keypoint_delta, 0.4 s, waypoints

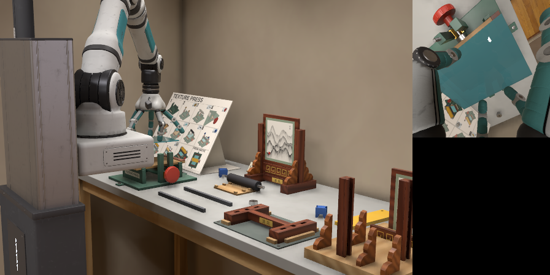R -198 336 1989, -3 100 -2, -61 -1 79, 97, tips 0 -63 146, 111 -36 130, 29 45 147, -29 45 147, -111 -37 129. Base. Camera 494, 0 17 99, 100 0 0

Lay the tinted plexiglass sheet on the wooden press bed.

R501518500490500510509501486t500526496i500500500m494484497r506484497l500500500 B500500500
